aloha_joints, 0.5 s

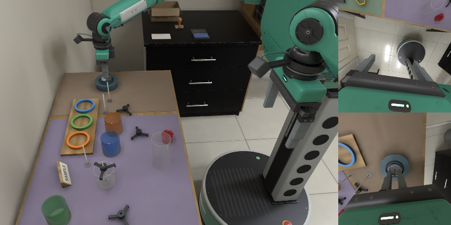R joints 86 25 -100 65 -89 78 -140, 736 -186 913, 1 0 -100, 0 -100 0, 16. L joints 112 91 -80 137 -66 111 -129, 315 398 1167, 0 0 -100, 0 -100 0, 110. Torso joints 666. Camera 601 789 1549, -10 -74 -66, -99 10 4
[1.960, 1.587, -1.402, 2.395, -1.146, 1.943, -2.253, 1.00, 1.505, 0.445, -1.741, 1.136, -1.545, 1.354, -2.446, 0.15, 0.666]

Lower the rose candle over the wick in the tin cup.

[1.960, 1.587, -1.402, 2.395, -1.146, 1.943, -2.253, 1.00, 1.541, 0.453, -1.728, 1.167, -1.532, 1.391, -2.428, 0.15, 0.666]
